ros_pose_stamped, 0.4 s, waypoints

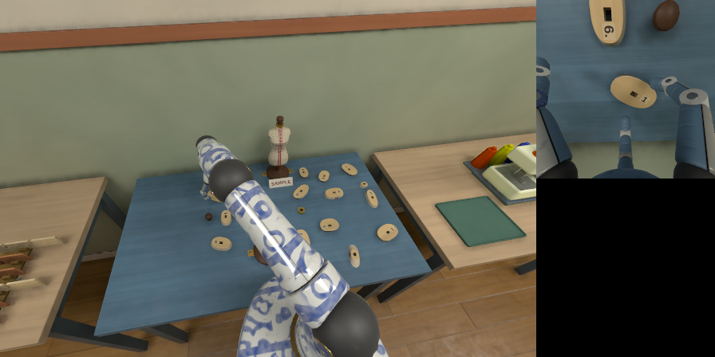R 622 254 47, -1 0 -100, 52 85 0, 116, tips 0 -105 133, 41 23 147, -41 23 147. Base. Camera 17 139 802, 65 -10 -76, -15 -99 0
pose: {position: {x: 0.6219, y: 0.2537, z: 0.0467}, orientation: {x: -0.271, y: -0.963, z: 0.000, w: 0.003}}
gripper: {position: 0.1163}
thumb: {thumb_x: 0.0000, thumb_y: -0.1046, thumb_z: 0.1329}
index: {index_x: 0.0407, index_y: 0.0234, index_z: 0.1468}
middle: {middle_x: -0.0408, middle_y: 0.0232, middle_z: 0.1470}
base: {forward: 0.0000, left: 0.0000, turn_left: 0.000}

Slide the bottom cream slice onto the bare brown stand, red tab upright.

pose: {position: {x: 0.6217, y: 0.2519, z: 0.0180}, orientation: {x: -0.277, y: -0.961, z: -0.001, w: 0.002}}
gripper: {position: 0.1217}
thumb: {thumb_x: 0.0000, thumb_y: -0.1139, thumb_z: 0.1259}
index: {index_x: 0.0403, index_y: 0.0233, index_z: 0.1467}
middle: {middle_x: -0.0404, middle_y: 0.0231, middle_z: 0.1470}
base: {forward: -0.0001, left: -0.0001, turn_left: 0.000}
